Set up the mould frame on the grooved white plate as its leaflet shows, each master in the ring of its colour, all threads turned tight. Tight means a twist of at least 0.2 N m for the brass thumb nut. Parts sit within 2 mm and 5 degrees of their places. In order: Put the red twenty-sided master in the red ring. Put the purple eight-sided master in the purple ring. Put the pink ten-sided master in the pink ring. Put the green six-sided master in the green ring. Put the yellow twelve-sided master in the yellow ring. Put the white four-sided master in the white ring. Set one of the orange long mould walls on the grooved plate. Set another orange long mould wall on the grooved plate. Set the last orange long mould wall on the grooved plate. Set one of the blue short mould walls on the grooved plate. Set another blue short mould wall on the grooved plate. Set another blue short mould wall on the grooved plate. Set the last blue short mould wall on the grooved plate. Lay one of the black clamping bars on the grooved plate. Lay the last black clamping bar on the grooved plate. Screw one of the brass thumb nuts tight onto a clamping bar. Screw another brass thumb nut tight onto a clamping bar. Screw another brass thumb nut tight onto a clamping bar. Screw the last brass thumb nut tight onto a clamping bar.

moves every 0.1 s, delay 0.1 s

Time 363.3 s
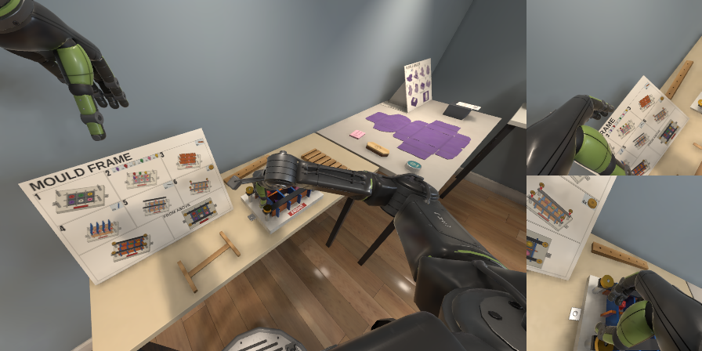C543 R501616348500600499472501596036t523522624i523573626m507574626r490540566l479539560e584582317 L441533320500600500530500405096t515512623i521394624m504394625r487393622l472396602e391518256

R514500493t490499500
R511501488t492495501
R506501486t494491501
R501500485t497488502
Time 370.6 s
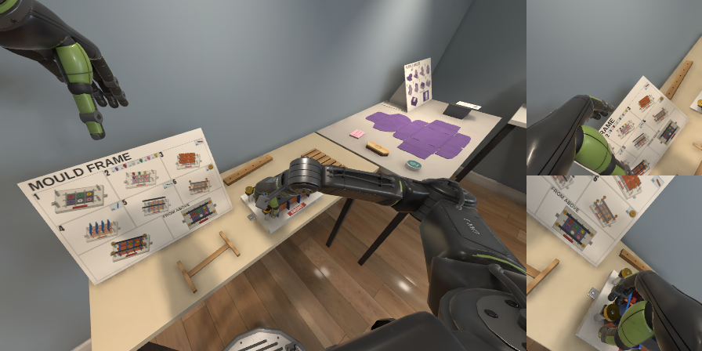C543 R504616337501600499429502570040t515518625i523573626m507574626r490540566l479539560e597578311 L441532320500600500530500405096t515512623i521394624m504394625r487393622l472396602e391517256

R499498501500455501500
R500498501500456501500
R499498500499455502500
R500498499500454501500
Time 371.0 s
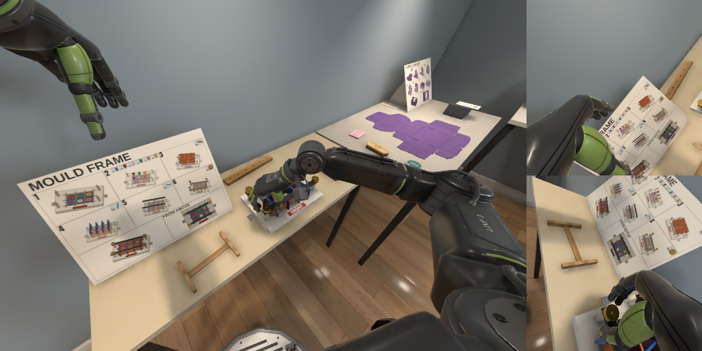C543 R505616338501600499400501509039t515519625i523573626m507574626r490540566l479539560e598574311 L441532320500600500530500405096t515512623i521394624m504394625r487393622l472396602e391518256

R500499499500451501500
R499499499500459501500
R499498499500479501500
Rt500501499
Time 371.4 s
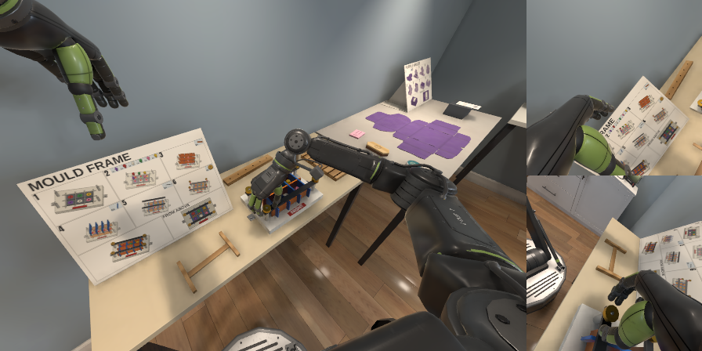C543 R504616338500600499417499444039t515520625i523573626m507574626r490540566l479539560e587576317 L441532320500600500530500405096t515512623i521394624m504394625r487393622l472396602e391517256

hold
hold
hold
hold
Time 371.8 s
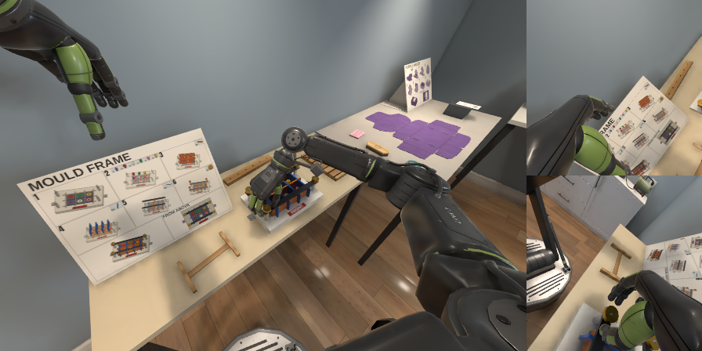C543 R504616338499600499420499441038t515521624i523573626m507574626r490540566l479539560e585576318 L441532319500600500530500405096t515512623i521394624m504394625r487393622l472396602e391517256

hold
R500500500t500504501i500494500m500495500
R501501500501500499500m500494500
Rt500505500i500494500m500494500
